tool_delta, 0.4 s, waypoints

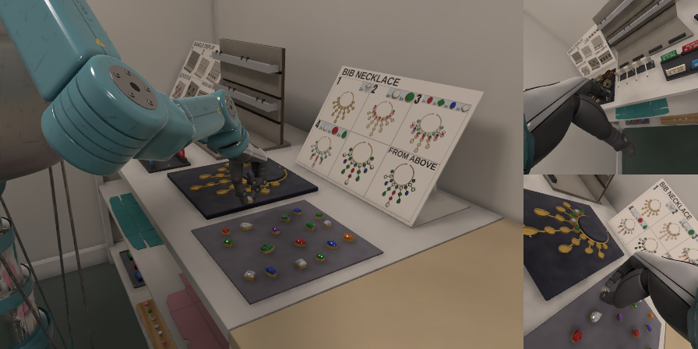R -25 363 750, 0 100 0, 65 0 76, 4, tips 15 34 124, 16 60 125, 7 44 67. L -602 179 1128, 0 100 0, -51 0 -86, 96, tips 15 12 123, 21 -106 124, 4 -106 125. Base. Camera 418, 0 39 92, 100 0 0

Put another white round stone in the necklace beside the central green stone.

R589585500500500500496t501505499i501496499m500500500 L500500500 B500500500
